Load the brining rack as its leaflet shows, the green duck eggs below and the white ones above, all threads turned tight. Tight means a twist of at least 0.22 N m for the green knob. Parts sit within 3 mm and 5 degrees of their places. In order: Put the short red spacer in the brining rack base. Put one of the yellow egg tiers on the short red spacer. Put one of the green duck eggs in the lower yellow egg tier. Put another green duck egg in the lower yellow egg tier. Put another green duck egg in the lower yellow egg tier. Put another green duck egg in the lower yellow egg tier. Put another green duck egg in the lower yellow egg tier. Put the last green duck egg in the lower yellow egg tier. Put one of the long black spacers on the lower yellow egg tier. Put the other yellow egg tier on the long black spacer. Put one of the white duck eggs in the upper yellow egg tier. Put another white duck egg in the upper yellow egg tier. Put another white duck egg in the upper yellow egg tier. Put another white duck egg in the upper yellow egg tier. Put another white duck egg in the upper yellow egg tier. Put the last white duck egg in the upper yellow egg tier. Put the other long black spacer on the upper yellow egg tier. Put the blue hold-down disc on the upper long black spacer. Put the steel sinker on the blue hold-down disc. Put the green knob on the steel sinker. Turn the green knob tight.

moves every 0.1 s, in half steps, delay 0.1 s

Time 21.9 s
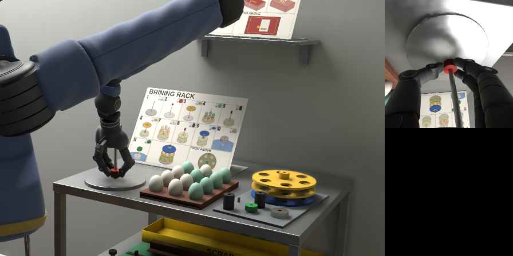C512 R443630705505591540410487541021t500478676i515519678m485524679e517494621

Rt500497500i500503500m500503500
Rt500496500i500504500m500503500
Rt500493500i500507500m500505499
Rm500503499
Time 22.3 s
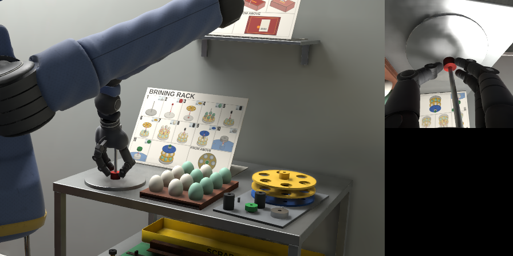C512 R443630705505591540410487541028t500475676i515523678m485527679e517494621

Rm500501499
hold
R498498500
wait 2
R496484496
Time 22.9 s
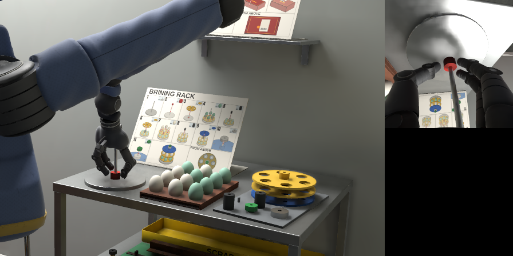C512 R443630705505591540410487541036t500470677i515528678m485529678e517494621

R495468487
R495442475e500454466
R494422465e498438451
R495410461498502502500e497434441
